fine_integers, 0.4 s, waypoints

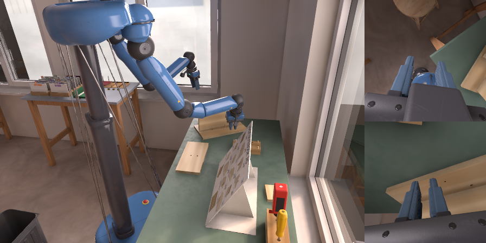R 603 -161 872, 16 36 -92, -92 39 0, 17. L 592 262 1003, 20 2 -98, 3 -100 -1, 39. Base. Camera -265 -1304 1648, 38 81 -46, 89 -45 -6
60259,-16096,87227,-15363,23273,3057,1716,59230,26175,100296,-31089,-478,-3194,3939,0,0,0

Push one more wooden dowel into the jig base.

58227,-27128,88503,-11627,25049,2341,1717,59250,26177,100278,-31083,-479,-3201,3939,-3,5,1
